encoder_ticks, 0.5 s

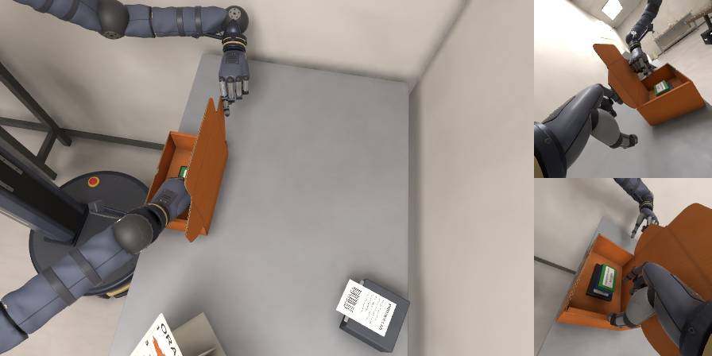R joints 56 37 -82 92 89 -36 -38, 495 -35 901, 4 16 -99, 21 96 17, 48, tips 17 4 123, 15 89 125, 6 44 74, -10 40 66, -21 39 60. L joints 30 23 2 56 91 -94 -92, 555 244 925, 10 -56 -82, -14 81 -57, 47, tips 15 -4 124, 15 -89 126, 6 -43 74, -10 -40 66, -21 -39 60. Torso joints 801. Base. Camera 739 -309 1732, -5 41 -91, 98 18 2
2685,2473,1110,3094,3065,1634,1621,48,17,4,123,15,89,125,6,44,74,-10,40,66,-21,39,60,2391,2315,2069,2684,3081,982,996,47,15,-4,124,15,-89,126,6,-43,74,-10,-40,66,-21,-39,60,801,0,0,2048

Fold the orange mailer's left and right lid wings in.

2655,2470,1119,3068,3104,1652,1553,48,12,4,124,15,89,125,6,44,74,-10,41,66,-21,39,60,2260,2303,2081,2907,3072,1017,1098,47,15,-4,124,15,-90,126,6,-43,73,-10,-40,65,-21,-39,59,799,0,0,2048
